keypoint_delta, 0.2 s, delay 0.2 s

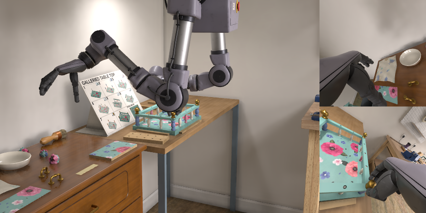R 59 495 1964, 0 100 0, 85 0 53, 22, tips 14 28 125, 22 64 126, 5 65 125, -12 42 56, -28 40 51. L -346 288 1404, -21 93 -29, 96 26 13, 96, tips 15 12 123, 26 -105 124, 5 -106 125, -16 -106 122, -40 -102 103. Base. Camera 604, 0 23 97, 100 1 0

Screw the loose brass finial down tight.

R500500500508499482493499519t500496500i500504500m500504500r500500500l500500500 L500500500 B500500500
